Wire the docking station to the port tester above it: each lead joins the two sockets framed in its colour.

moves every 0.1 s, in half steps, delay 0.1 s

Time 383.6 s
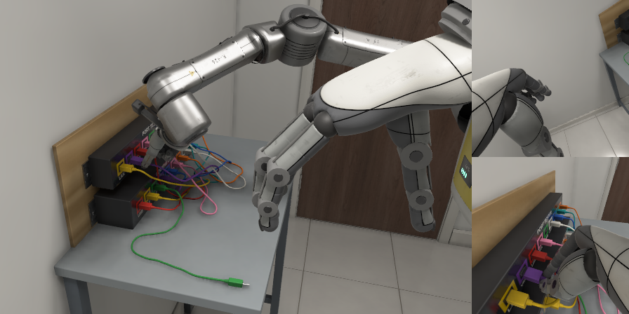C527 R454613460444582514524500597000t517539635i518559636m507547581r489543571e537544480 L524548322500600500600500491104t509510633i525388635m506387635r489387631e609531266

Rt501510497i501488496m500500498r500500499
Rt501509497m500500497r500500498
Rt501510497m500500497r500500497
R497498502t501511497i502490497m500500498
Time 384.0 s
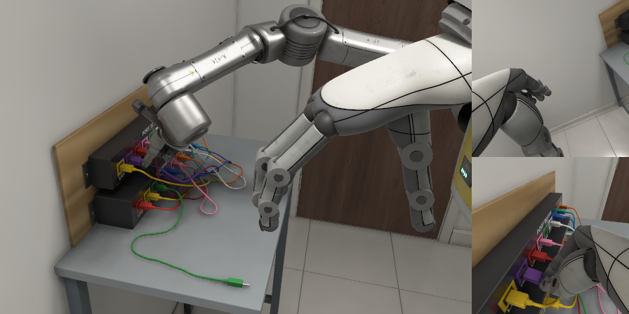C527 R454613460444582514524500597000t517540635i518556636m507547579r489544570e537544480 L524548322500600500600500491104t509510633i525388635m506387635r489387631e609531266

R490498503m500500498
R487500505
R482500508
R475502509
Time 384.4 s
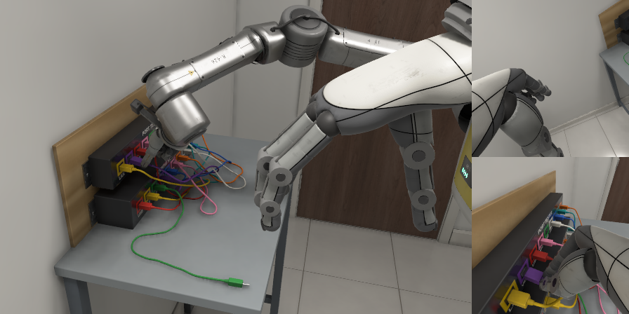C527 R454612460444582514524500597000t517540635i518556636m507547576r489543568e537544480 L524548322500600500600500491104t509510633i525388635m506387635r489387631e609531266

R471502510
R472504511
hold
R474506515
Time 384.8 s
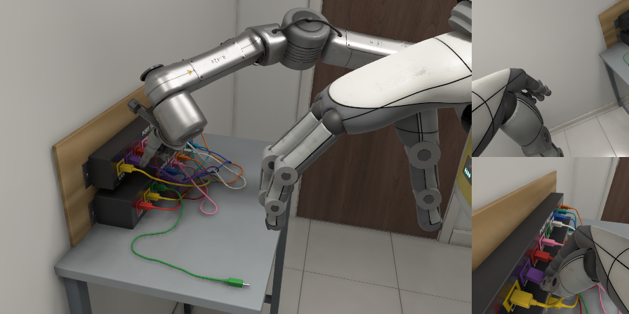C527 R453612460445582514524500597000t517541635i518556636m507547576r489543568e536546478 L525548321500600500600500491104t509510633i525388635m506387635r489387631e608531266

R477504513
hold
R478504510
R488502507
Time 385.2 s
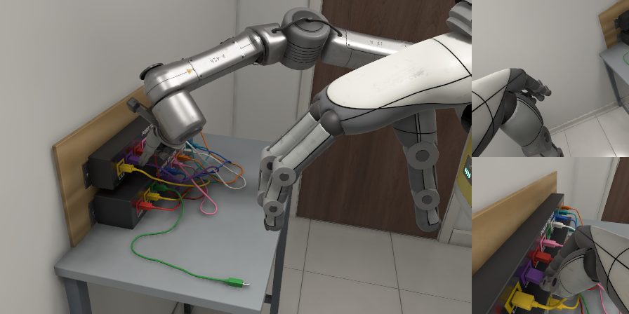C527 R452612460445582514524500597000t517541635i518556636m507547576r489543568e536546478 L525548322500600500600500491104t509510633i525388635m506387635r489387631e608531266

R498502504
R499502503
hold
hold
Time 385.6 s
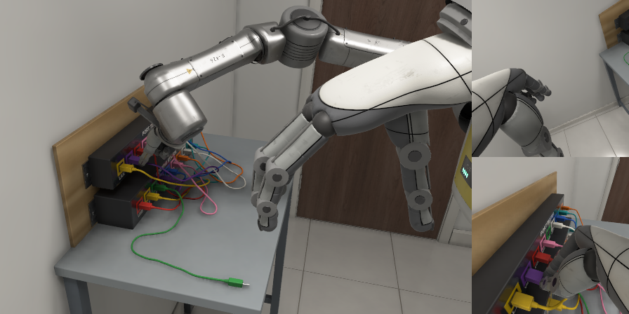C527 R453612461444582514524500597000t517541635i518556636m507547576r489543568e536544479 L523548322500600500600500491104t509510633i525388635m506387635r489387631e608531267

R498498504
R499498505
R505496504
R508496502
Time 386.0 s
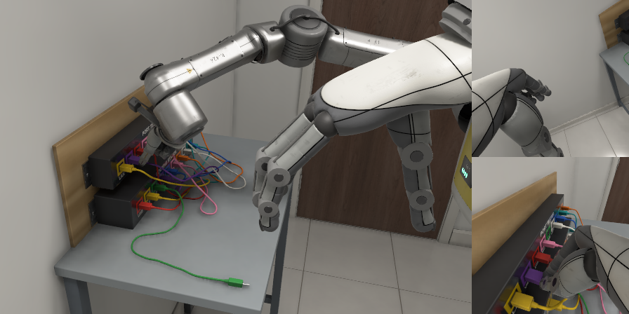C527 R453612461444582514524500597000t517541635i518556636m507547576r489543568e537544480 L524548322500600500600500491104t509510633i525388635m506387635r489387631e609531266

hold
hold
hold
hold
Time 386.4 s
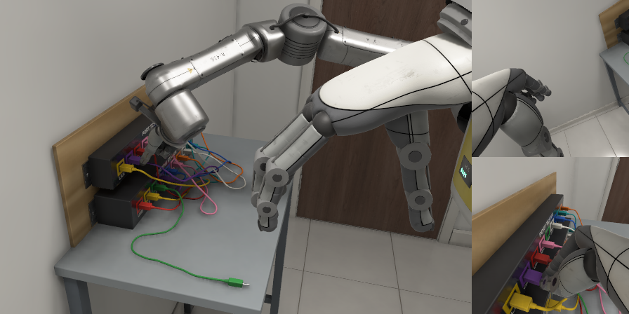C527 R453611461444582514524500597000t517542635i519555635m507547576r489543568e537543480 L524548322500600500600500491104t509510633i525388635m506387635r489387631e609531266

R507494500t501508497r500501499
R510490501t500506498i500497498m500500501r500501500
R518480499501500502500t500501499i499503500m500500503r500500502
R526474497500500504500t500499500i499507501m500500504r500499504
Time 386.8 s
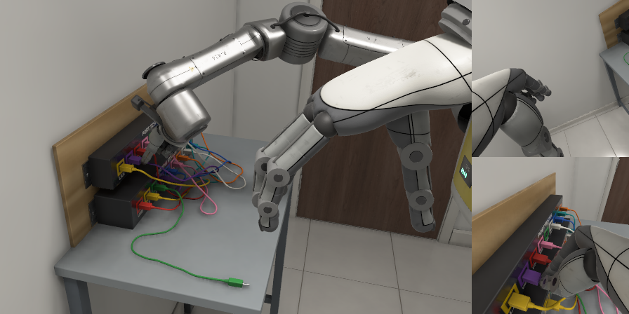C527 R454610460444582514524500597000t517542634i519553635m507547576r489544567e537542481 L524548322500600500600500491104t509510633i525388635m506387635r489387631e609531266

R534472495501500511500t500498500
R539478492504502519500t500499500
R542490490504508523500
R542498485503514526500
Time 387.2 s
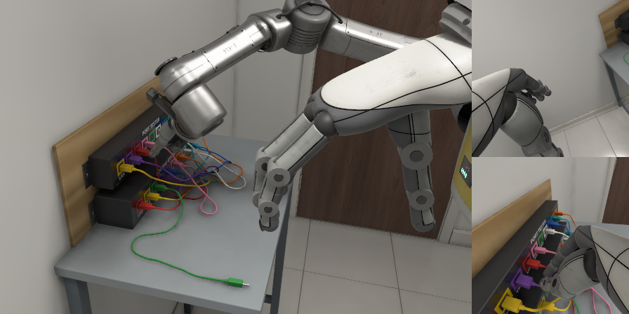C527 R460605459438577515524500597000t517541634i518560636m507547580r489543571e539537484 L524548322500600500600500491104t509510633i525388635m506387635r489387631e609531266

R540502477501520522500
R538502474498528520500
R537504472496534516500e494510446
R537504472493534516500e499494434
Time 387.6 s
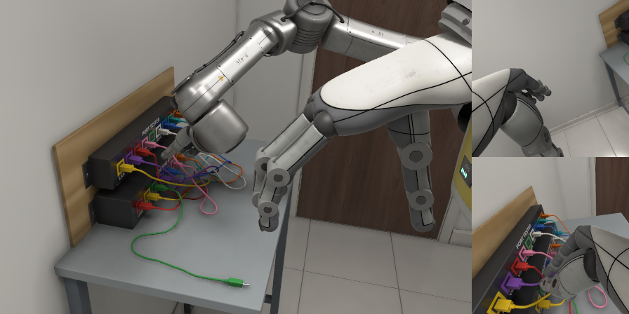C527 R468605455429565525537505593000t517541634i518560636m507547580r489543571e538537479 L524548322500600500600500491104t509510633i525388635m506387635r489387631e609531266

R536502470493534516500e501492430
R536500470492536514500e503494434
R534502471490538510500e504502438
R529502474489536509500e501510449
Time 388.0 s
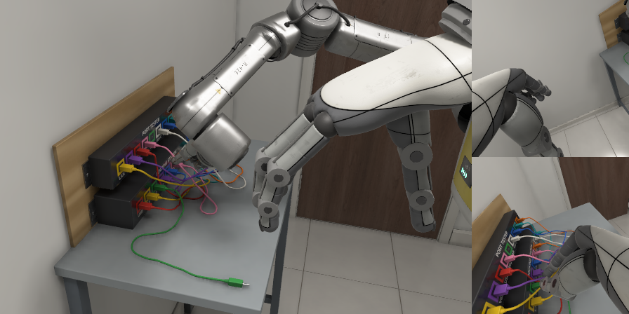C527 R475606449430559540557514581000t517541634i518560636m507547580r489543571e539535466 L524548322500600500600500491104t509510633i525388635m506387635r489387631e609531266

R525506474488536507500e500518456
R521506476487536505500e500518456
R520506475486536503500
R520504475486536503500
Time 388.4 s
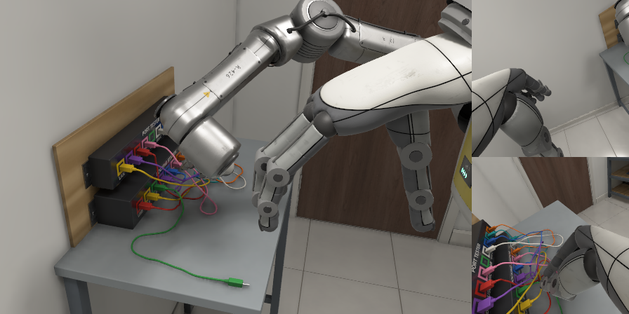C527 R480607444439559553575524561000t517541634i518560636m507547580r489543571e539537457 L524548322500600500600500491104t509510633i525388635m506387635r489387631e609531266

R521506476486536503500
R519506477484536504500
R519506477484536504500
R519508477486536503500
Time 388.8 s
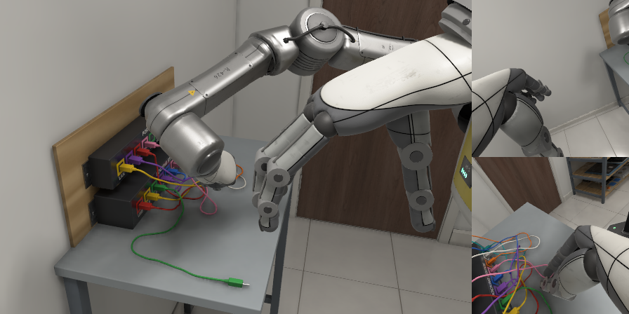C527 R484608438452563561588531537000t517541634i518560636m507547580r489543571e538542454 L524548322500600500600500491104t509510633i525388635m506387635r489387631e609531266

R520508479486536503500
R520508479486536503500
R520508479484536504500
R519508477484536504500
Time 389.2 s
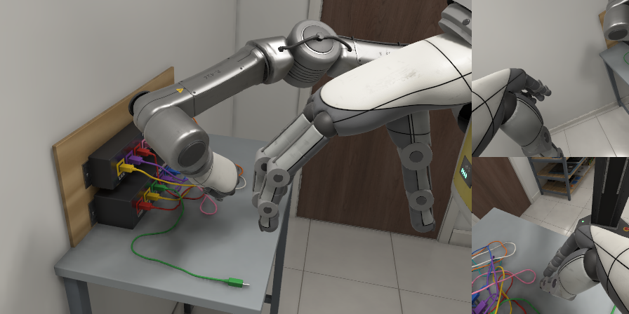C527 R488610433467569565593536510000t517541634i518560636m507547580r489543571e537548453 L524548322500600500600500491104t509510633i525388635m506387635r489387631e609531266

R519508480486536503500
R519508480486536503500
R520508482486536503500
R520510482484536504500
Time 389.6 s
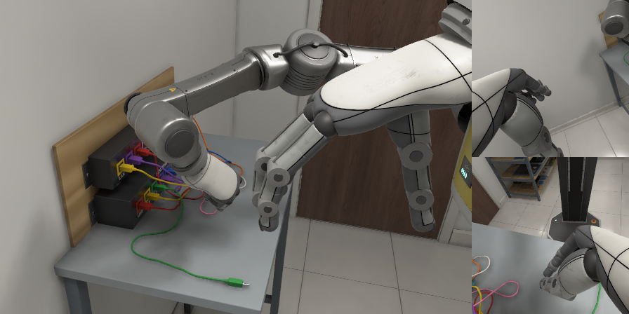C527 R492613428482575564591538482000t517541634i518560636m507547580r489543571e537552454 L524548322500600500600500491104t509510633i525388635m506387635r489387631e609531266

R520510482484536504500
R520510482483536503500
R520510482485536502500
R521510484486536503500
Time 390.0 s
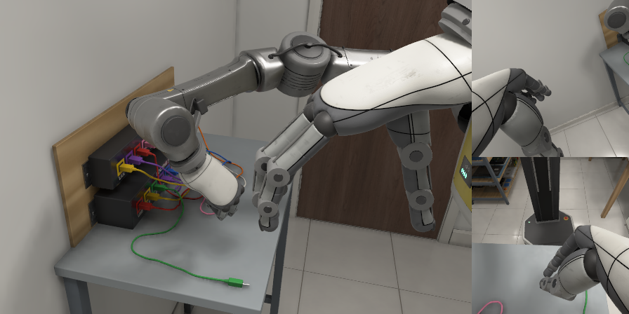C527 R496615424496581559581537455000t517541634i518560636m507547580r489543571e535554460 L524548322500600500600500491104t509510633i525388635m506387635r489387631e609531266

R518512483485536502500
R516510484484536500500
R514512485484536500500
R513512486486536499500
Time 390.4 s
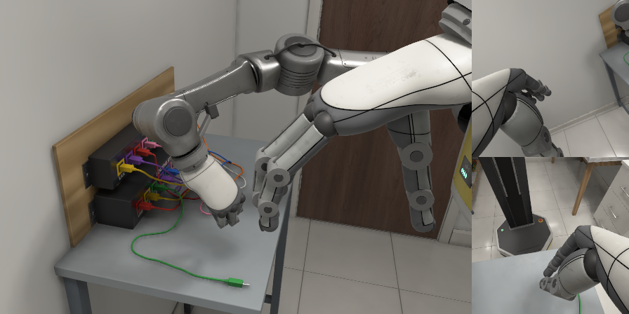C527 R500618419509586550566532432000t517541634i518560636m507547580r489543571e535557469 L524548322500600500600500491104t509510633i525388635m506387635r489387631e609531266

R512512489485538497500
R511512487484538496500
R512514489485536497500
R511514487486536496500
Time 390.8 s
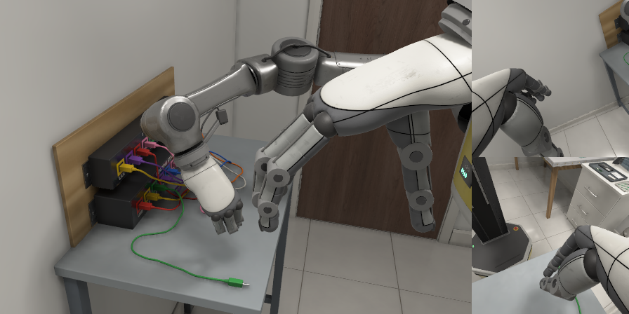C527 R503621415522590537546523414000t517541634i518560636m507547580r489543571e535560478 L524548322500600500600500491104t509510633i525388635m506387635r489387631e609531266

R514514488486536496500
R512514489486538496500
R512516489486538496500
R512518489486538496500
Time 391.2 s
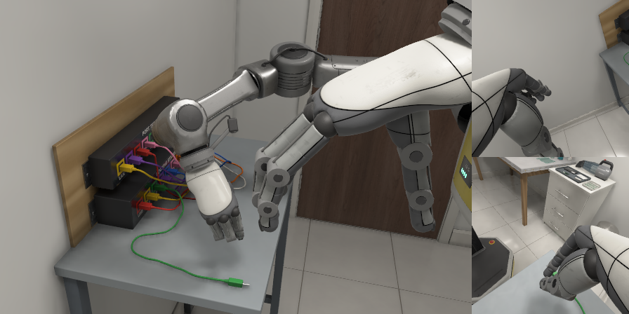C527 R505624411532592521523514404000t517541634i518560636m507547580r489543571e536564488 L524548322500600500600500491104t509510633i525388635m506387635r489387631e609531266

R514518488489538497500
R513518490489538497500e511516544
R513518490489538497500
R513520490488536495500
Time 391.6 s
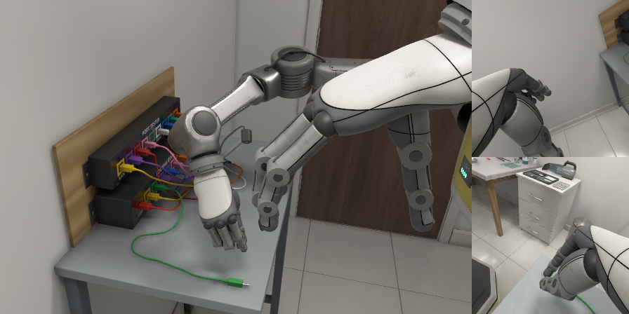C527 R507628408538592504496506400000t517541634i518560636m507547580r489543571e538568498 L524548322500600500600500491104t509510633i525388635m506387635r489387631e609531266

R505516493489532493500
R495514496490528487500
R484512500492518482500
R473514502493510479500
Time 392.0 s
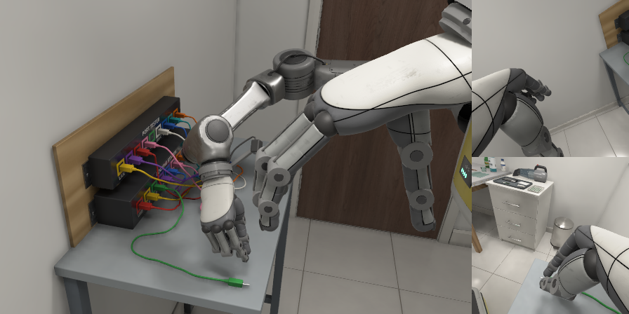C527 R508632405542590488473500404000t517541634i518560636m507547580r489543571e540572504 L524548322500600500600500491104t509510633i525388635m506387635r489387631e609531266

R466520501494504481500
R465526499495502487500
R468528497
R473526497499500498500
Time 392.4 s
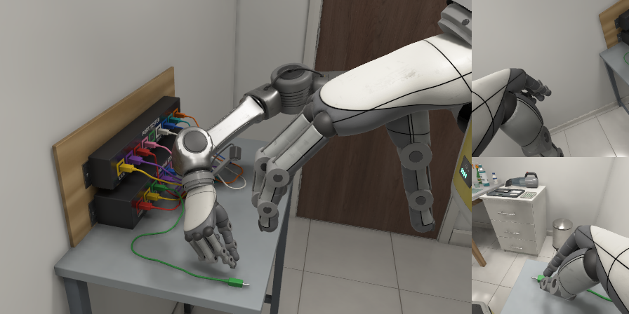C527 R502636405553583482468500405000t517541634i518560636m507547580r489543571e539580499 L524548322500600500600500491104t509510633i525388635m506387635r489387631e609531266

R485516497
hold
hold
hold
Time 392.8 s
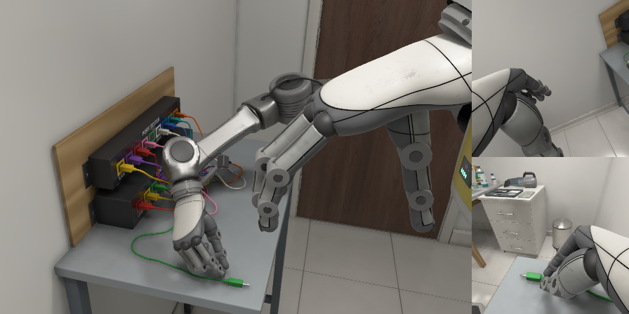C527 R498640404555582482468500405000t517541634i518560636m507547580r489543571e539584494 L524548322500600500600500491104t509510633i525388635m506387635r489387631e609531266

R498502501
R496506500
R496504500
hold
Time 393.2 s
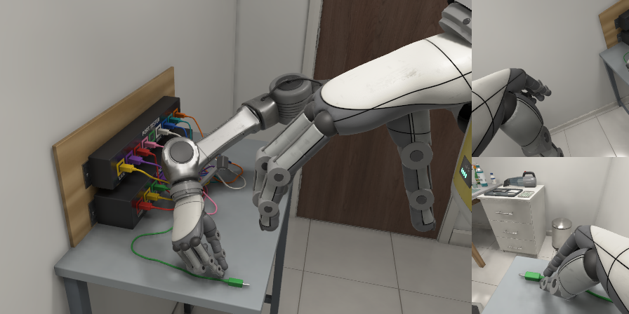C527 R497640404554582482468500405000t517541634i518560636m507547580r489543571e539584493 L524548322500600500600500491104t509510633i525388635m506387635r489387631e609531266

R503498501
hold
Rt500499500i500501499
R504498500t499495500i499505499
R506498499500498500500t499492500i499508500
